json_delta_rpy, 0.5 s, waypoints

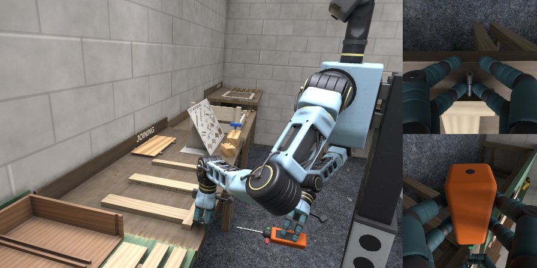R 107 193 807, 3 83 -55, -17 55 82, 34, tips 18 -25 130, 19 26 131, -19 26 130, -19 -24 130. L 377 282 797, 5 2 -100, -29 96 0, 20, tips 19 18 131, 19 -18 131, -19 -10 129, -19 10 129. Base. Camera -29 952 1376, 52 -80 -31, -83 -55 4

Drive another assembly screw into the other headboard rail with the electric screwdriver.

{"right": {"position": {"x": -0.2, "y": 0.4, "z": 0.9}, "rotation": {"roll": 0.2, "pitch": 0.3, "yaw": 0.0}, "grip": 0.17, "thumb": {"thumb_x": 0.1, "thumb_y": 38.2, "thumb_z": -19.2}, "index": {"index_x": 1.0, "index_y": -54.7, "index_z": -46.0}, "middle": {"middle_x": 0.0, "middle_y": -55.0, "middle_z": -43.0}, "ring": {"ring_x": 0.0, "ring_y": 53.1, "ring_z": -47.0}}, "left": {"position": {"x": -0.4, "y": -0.4, "z": 0.3}, "rotation": {"roll": -0.1, "pitch": 0.6, "yaw": 0.0}, "grip": 0.11, "thumb": {"thumb_x": 0.0, "thumb_y": -3.4, "thumb_z": 0.1}, "index": {"index_x": 0.0, "index_y": 2.7, "index_z": 0.1}, "middle": {"middle_x": 0.0, "middle_y": -7.0, "middle_z": 2.8}, "ring": {"ring_x": 0.0, "ring_y": 6.9, "ring_z": 2.7}}, "base": {"forward": -0.3, "left": 0.3, "turn_left": 0.0}}
